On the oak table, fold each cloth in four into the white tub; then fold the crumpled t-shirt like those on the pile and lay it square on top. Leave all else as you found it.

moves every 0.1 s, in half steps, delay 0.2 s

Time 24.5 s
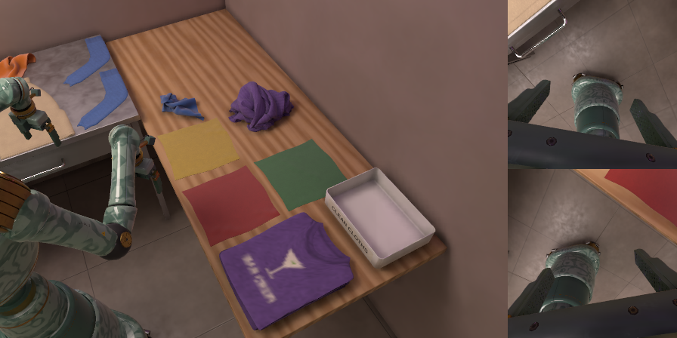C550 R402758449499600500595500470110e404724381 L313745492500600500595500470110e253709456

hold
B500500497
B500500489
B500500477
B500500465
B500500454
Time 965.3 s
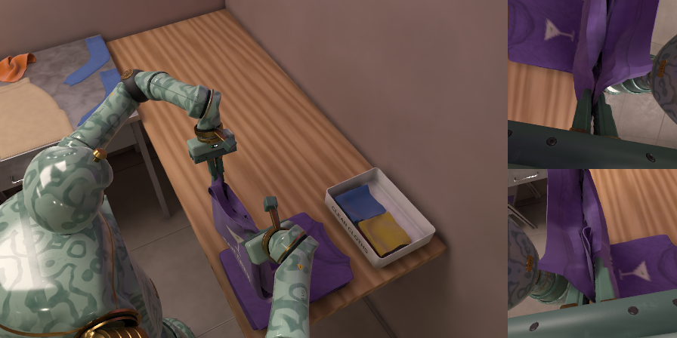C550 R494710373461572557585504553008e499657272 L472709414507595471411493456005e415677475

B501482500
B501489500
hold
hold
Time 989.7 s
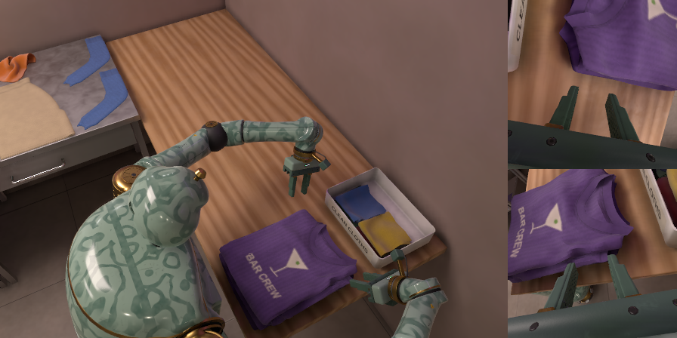C550 R564770374447569550582527551042e550706295 L527769449489591461414471458038e462724473

R501490496502500497500
hold
hold
L498496499
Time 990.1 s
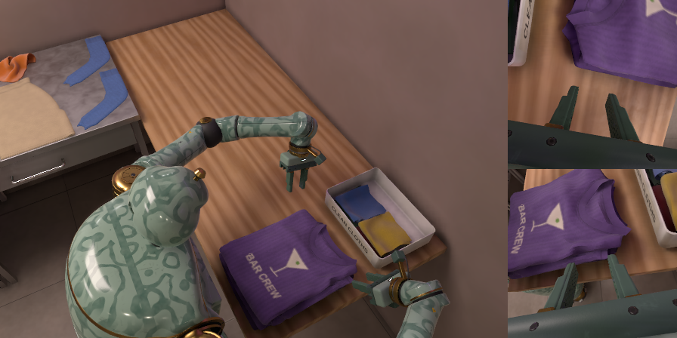C550 R564767372451570552583521551042e549702291 L526765451493593463413476457038e458723476

R497490500e497498500 L498488499e497488500
R497476500e494492498 L498474499500500497500e495472497
R498458499e491480499 L497458500e494456491
R497448498e488472499 L496448499e496446488
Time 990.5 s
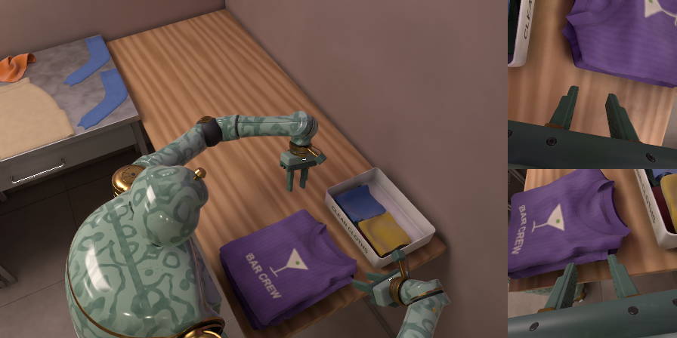C550 R564765373450570552583521552042e549702290 L526764451493593463413476457038e458722476

R497442498e488466499 L497442498e500442486
R498446499e489464502 L501444498e500446486
R500454500e489466505 L500454500e500452486
R500456500e491468506 L497458500e500454486
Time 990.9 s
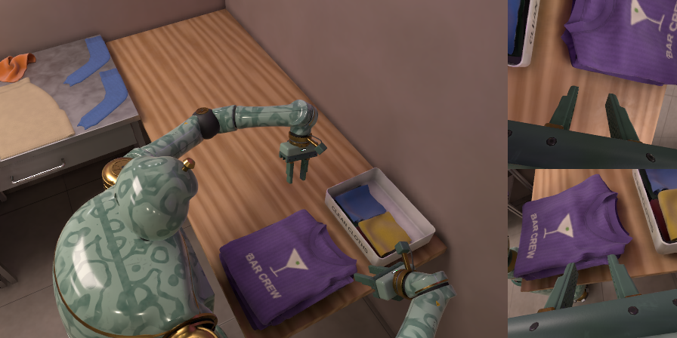C550 R564754372451570552583521552042e547696290 L526752451494593463412477458038e457711474

R500454500e491466506 L498456499e500452486
R498454499e491464506 L498454499e501452484
R498456499e491466506 L500454500e503454485
R500460500e493470507 L500458500e503456485
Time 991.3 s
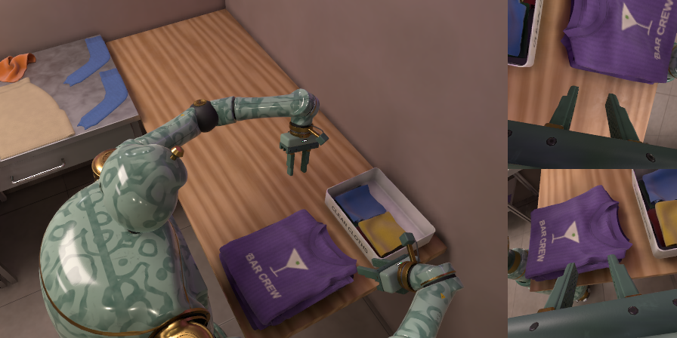C550 R564744372450570552583521552042e545689291 L526743451493592463412477458038e457701471

R500468500e491474509 L500468500e503460485
R500482500e494486508 L500482500e502476490
Re498498503 L500494500e503492495
R500500500499500502500 L500500500502500501500e504502498
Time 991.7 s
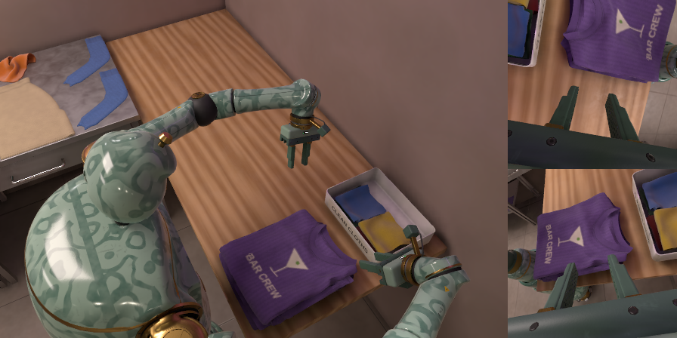C550 R564737372450570552583521552042e543683293 L526735451493592463413477458038e457691468

R500498500
L498496499500500500500
hold
B498500500
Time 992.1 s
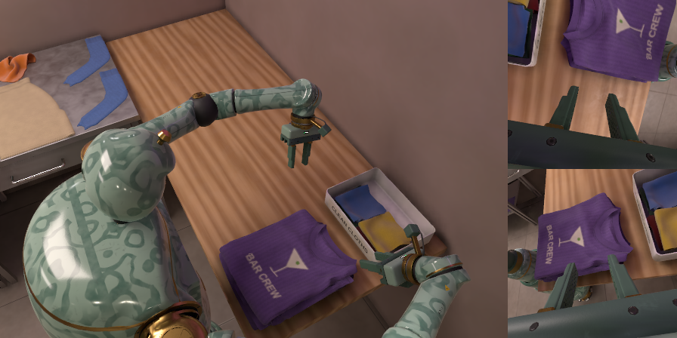C550 R564737373450569551583522552042e542682293 L526736451493593463413476457038e458691467

B489500500
B476500500
B464500500
B453500500
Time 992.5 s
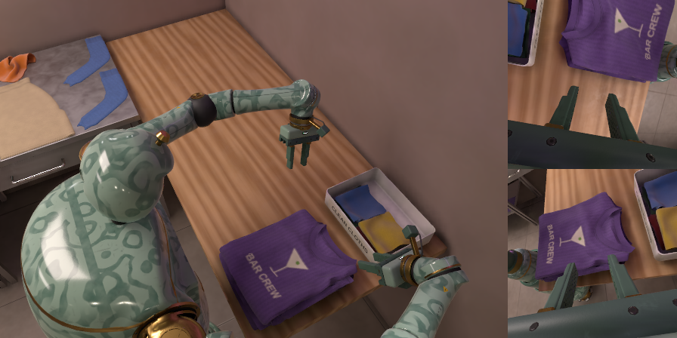C550 R562737372449569551583522552042e541682292 L524736450492592463413476458038e456691466

B444500500
B438500499
B435500499
B435500500
